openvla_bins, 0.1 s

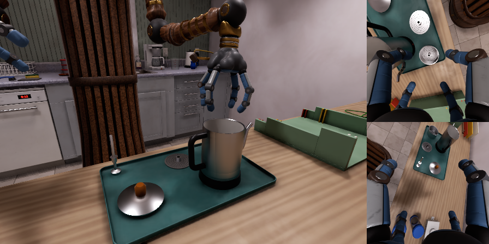R -387 -89 374, 61 69 40, 9 45 -89, 195, tips 0 -110 179, 109 0 179, 0 109 179, -109 0 179. L 131 -60 657, -7 97 23, -76 -20 62, 119, tips 0 72 179, 66 0 179, 0 -66 179, -66 0 179. Camera 363, 0 -93 -36

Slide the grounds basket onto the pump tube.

128 128 128 128 128 128 255 128 128 128 128 128 128 128 128 128 128 128 128 126 134 126 138 132 125 144 128 132 127 125 128 127 128 131 127 131 128 127
